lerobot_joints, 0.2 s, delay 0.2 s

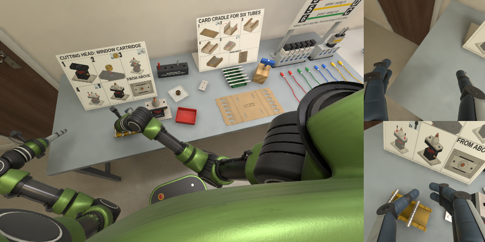R joints -41 6 111 16 -71 89, 526 130 101, 74 10 -66, 33 -91 24, 20, tips 0 -19 146, 12 18 146, -12 18 147. L joints 47 3 120 55 -101 72, 493 471 122, 60 21 -77, 35 -94 2, 126, tips 0 75 145, 12 -74 147, -12 -74 147. Torso joints 619. Base. Camera 93 -19 755, 43 -15 -89, -32 -95 0
{"right_j1.pos": -41.1, "right_j2.pos": 6.2, "right_j3.pos": 111.1, "right_j4.pos": 16.3, "right_j5.pos": -71.0, "right_j6.pos": 89.4, "right_grip.pos": 16, "right_thumb_x.pos": 0.0, "right_thumb_y.pos": -19.1, "right_thumb_z.pos": 145.7, "right_index_x.pos": 11.5, "right_index_y.pos": 18.1, "right_index_z.pos": 146.4, "right_middle_x.pos": -11.5, "right_middle_y.pos": 18.5, "right_middle_z.pos": 146.9, "left_j1.pos": 46.7, "left_j2.pos": 3.4, "left_j3.pos": 119.7, "left_j4.pos": 54.5, "left_j5.pos": -100.8, "left_j6.pos": 71.6, "left_grip.pos": 100, "left_thumb_x.pos": 0.0, "left_thumb_y.pos": 75.2, "left_thumb_z.pos": 145.4, "left_index_x.pos": 11.5, "left_index_y.pos": -74.1, "left_index_z.pos": 146.5, "left_middle_x.pos": -11.5, "left_middle_y.pos": -74.1, "left_middle_z.pos": 146.5, "t1.pos": 619.0, "forward.pos": 0.0, "left.pos": 0.0, "turn_left.pos": 0.0}

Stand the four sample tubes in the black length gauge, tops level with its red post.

{"right_j1.pos": -45.3, "right_j2.pos": 1.3, "right_j3.pos": 109.6, "right_j4.pos": 12.9, "right_j5.pos": -60.0, "right_j6.pos": 99.1, "right_grip.pos": 16, "right_thumb_x.pos": 0.0, "right_thumb_y.pos": -19.5, "right_thumb_z.pos": 145.7, "right_index_x.pos": 11.5, "right_index_y.pos": 18.4, "right_index_z.pos": 146.4, "right_middle_x.pos": -11.5, "right_middle_y.pos": 18.0, "right_middle_z.pos": 146.5, "left_j1.pos": 46.7, "left_j2.pos": 3.5, "left_j3.pos": 119.6, "left_j4.pos": 54.5, "left_j5.pos": -100.8, "left_j6.pos": 71.5, "left_grip.pos": 100, "left_thumb_x.pos": 0.0, "left_thumb_y.pos": 75.2, "left_thumb_z.pos": 145.4, "left_index_x.pos": 11.5, "left_index_y.pos": -74.1, "left_index_z.pos": 146.5, "left_middle_x.pos": -11.5, "left_middle_y.pos": -74.1, "left_middle_z.pos": 146.5, "t1.pos": 619.0, "forward.pos": 0.0, "left.pos": -0.1, "turn_left.pos": 0.0}
